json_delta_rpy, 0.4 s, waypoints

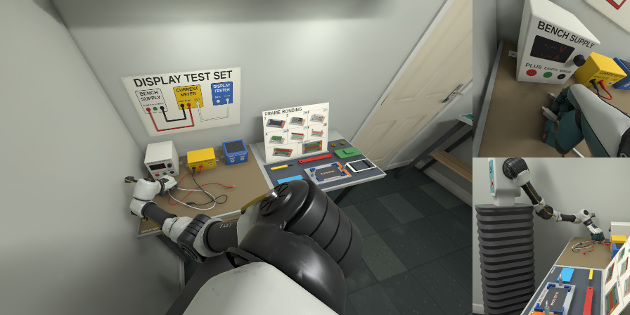R 588 -229 0, 16 6 -98, 30 -95 -1, 8, tips 17 30 106, 18 63 108, 6 43 74, -10 40 66, -21 39 59. Base. Head -55 46. Camera 38 -69 706, 40 -57 -72, -82 -57 0

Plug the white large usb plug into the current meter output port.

{"arm": {"position": {"x": 1.1, "y": 0.6, "z": 0.4}, "grip": 0.01, "thumb": {"thumb_x": 0.0, "thumb_y": 5.0, "thumb_z": 0.0}, "index": {"index_x": 0.0, "index_y": -5.0, "index_z": 0.0}, "middle": {"middle_x": 0.0, "middle_y": 0.1, "middle_z": 0.2}, "ring": {"ring_x": 0.0, "ring_y": 0.0, "ring_z": 0.1}, "little": {"little_x": 0.3, "little_y": 0.0, "little_z": 0.0}}}
